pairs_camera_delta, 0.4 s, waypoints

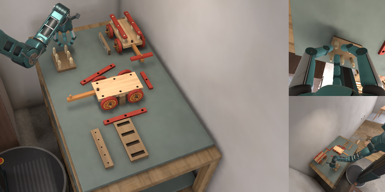R -406 -279 1694, -7 65 76, 25 75 -62, 26, tips 0 -21 153, 18 11 153, -19 11 153. Base. Camera 2040, 7 -65 -76

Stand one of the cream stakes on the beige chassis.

position x=-1 y=+5 z=+6 rotation rx=+0.2 ry=+0.0 rz=+0.0 grip=-2 thumb thumb_x=+0 thumb_y=+2 thumb_z=+0 index index_x=-1 index_y=-1 index_z=+0 middle middle_x=+1 middle_y=-1 middle_z=+0 | base forward=+0 left=+0 turn_left=+0.0
